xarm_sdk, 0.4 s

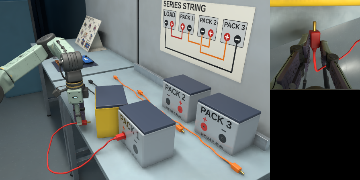R 567 -170 69, 1 0 -100, -25 -97 0, 19. Base. Camera 469 -1013 577, 34 84 -42, 93 -38 0
arm.set_servo_cartesian([566.9, -169.6, 69.4, -179.9, -0.6, -14.3])
arm.set_gripper_position(132)
base.move(0.0, 0.0, 0.0)

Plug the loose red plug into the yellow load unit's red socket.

arm.set_servo_cartesian([588.1, -175.5, 68.8, -179.9, -0.4, -13.7])
arm.set_gripper_position(68)
base.move(0.2, 0.0, 0.0)
